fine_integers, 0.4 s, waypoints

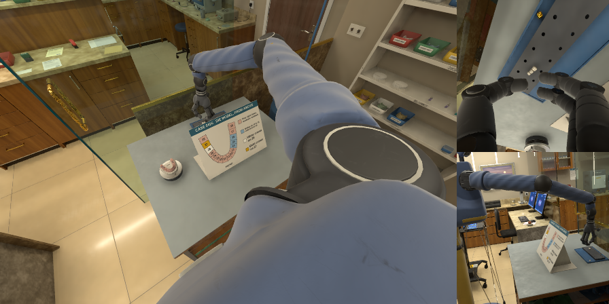R 859 -570 947, -4 11 -99, -95 -30 0, 16, tips 0 -20 158, 15 19 160, -15 18 160. Base. Head -45 52. Camera 111 -63 1732, 43 -43 -79, -71 -71 0
85935,-56981,94655,-24750,18130,1470,1587,0,-1985,15812,1517,1879,15971,-1517,1826,15978,0,0,0,-7866,9064

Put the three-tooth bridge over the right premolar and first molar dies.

86348,-57187,94479,-20224,23531,370,1605,0,-1971,15764,1517,1901,15963,-1517,1841,15965,-4,-2,-1,-7860,9061
